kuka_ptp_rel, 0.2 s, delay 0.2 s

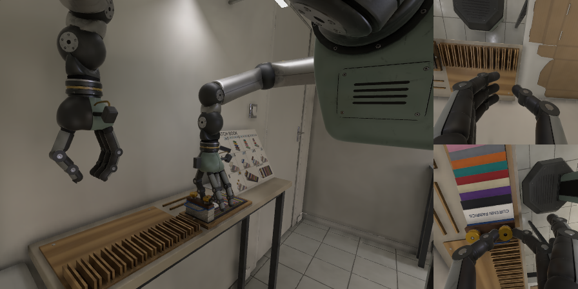R joints 91 9 -110 98 -70 -2 3, 455 8 907, 0 0 -100, -100 7 0, 19, tips 0 -19 144, 23 78 145, 0 17 146, -23 86 142. L joints 123 55 -128 112 -74 13 53, 484 335 1040, -1 0 -100, -1 100 0, 21, tips 0 20 144, 23 -19 147, 0 -19 147, -23 -18 146. Torso joints 803. Base. Camera 28 496 1166, 63 -77 -14, -77 -64 5

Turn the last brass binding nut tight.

R: PTP_REL {A1 -2.12, A2 0.39, A3 2.60, A4 -0.87, A5 -2.55, A6 -1.42, A7 18.70}
R: GRIP(3.8)
L: GRIP(21.6)
